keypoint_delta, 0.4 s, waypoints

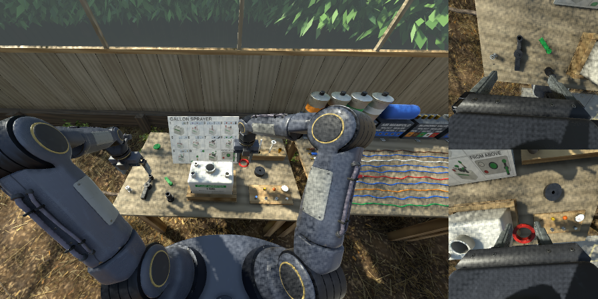R 99 599 458, 0 100 0, 100 0 -3, 47. L -415 602 388, 0 100 0, 100 0 0, 110. Base. Head 0 49. Camera 798, 0 75 66, 100 0 0

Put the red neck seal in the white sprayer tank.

R400470490504500500496500500 L500500500 B500500500
